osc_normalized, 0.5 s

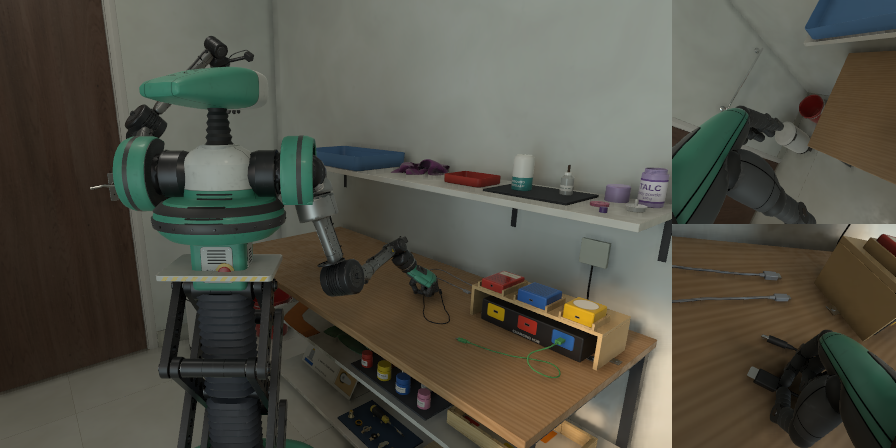R 311 -597 -5, 23 -5 -97, -24 -97 0, 0, tips 18 36 106, 19 52 107, 7 45 63, -10 41 57, -22 41 51. L 484 77 625, 0 0 -100, -100 0 0, 96, tips 15 12 123, 21 -106 124, 4 -106 125, -13 -107 122, -28 -104 102. Base. Camera -1097 -319 636, 97 2 -26, 2 -100 -1

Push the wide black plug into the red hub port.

[-0.015, -0.001, 0.061, 0.000, 0.001, -0.007, 1.00, 0.002, -0.013, 0.011, -0.004, 0.010, 0.012, 0.000, 0.000, 0.000, 0.000, 0.010, -0.003, 0.000, 0.000, 0.000, 0.000, 0.000, 0.000, 0.000, 0.000, 0.000, -1.00, 0.000, 0.000, 0.000, 0.000, 0.000, 0.000, 0.000, 0.000, 0.000, 0.000, 0.000, 0.000, 0.000, 0.000, 0.000, 0.000, 0.000, 0.000]
